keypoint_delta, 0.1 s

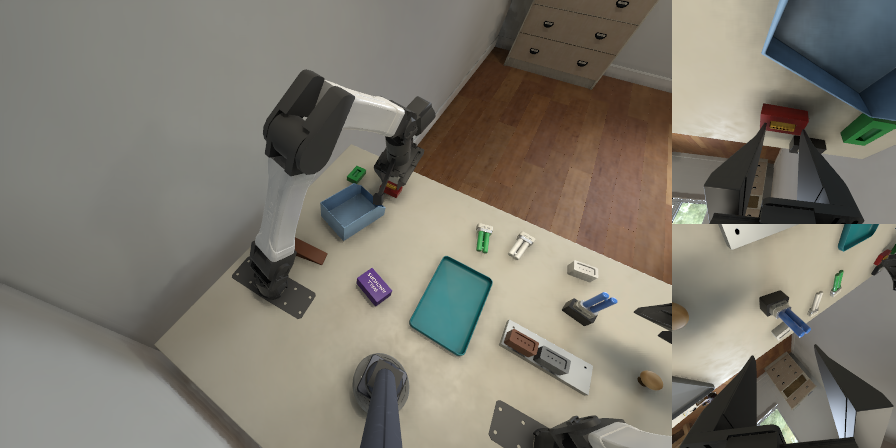R 556 515 145, -7 65 76, -77 -52 37, 75. L 155 603 562, 21 91 35, -83 -2 56, 44. Camera 635, 0 82 57, 100 0 0

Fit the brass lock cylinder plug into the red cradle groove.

L499495499492502502503503494
